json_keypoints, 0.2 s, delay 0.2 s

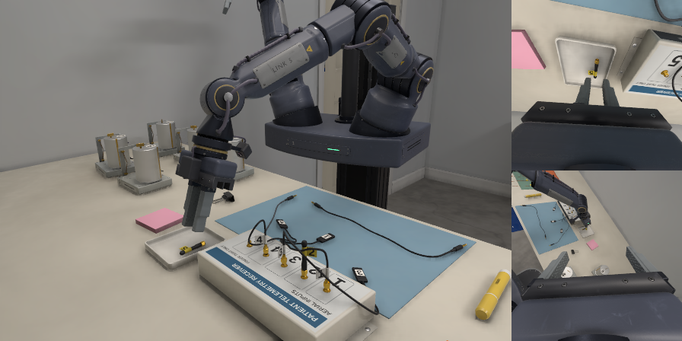R 388 -205 471, 68 43 -59, 71 -58 40, 110. L 712 77 57, 36 -4 -93, 10 99 0, 22. Camera 1085 553 346, -72 -62 -32, -65 76 -4
{"right": {"points": [306.5, -257.2, 541.7, 341.6, -167.8, 444.8, 434.4, -242.8, 496.4]}, "left": {"points": [668.6, 82.0, 168.4, 714.5, 98.0, 56.8, 710.2, 56.7, 56.8]}}

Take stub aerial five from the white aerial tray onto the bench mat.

{"right": {"points": [306.5, -257.1, 541.5, 341.7, -167.7, 444.6, 434.5, -242.7, 496.4]}, "left": {"points": [667.9, 78.7, 142.2, 715.3, 94.8, 31.2, 710.7, 53.5, 31.0]}}
